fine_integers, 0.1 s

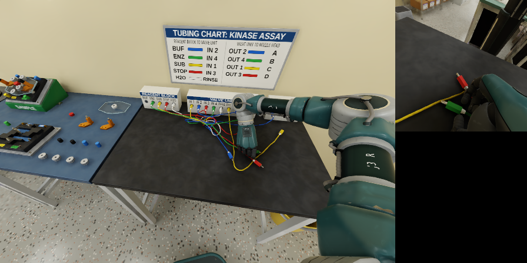R 454 -329 2, -5 -30 -95, -93 36 -6, 11, tips 18 29 106, 17 66 108, 6 43 74, -9 40 66, -21 39 60. Base. Head -12 46. Camera 132 -21 526, 68 -14 -72, -20 -98 0
45421,-32948,246,16386,-24050,3296,1079,1765,2878,10622,1734,6577,10803,622,4335,7431,-948,4000,6583,-2134,3945,5988,0,0,0,-2021,8043

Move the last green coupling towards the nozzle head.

45282,-33258,-546,16390,-24053,3321,1126,1759,2881,10652,1806,6489,10812,617,4411,7402,-954,4053,6504,-2115,3950,5940,-12,-13,-1,-2024,8043
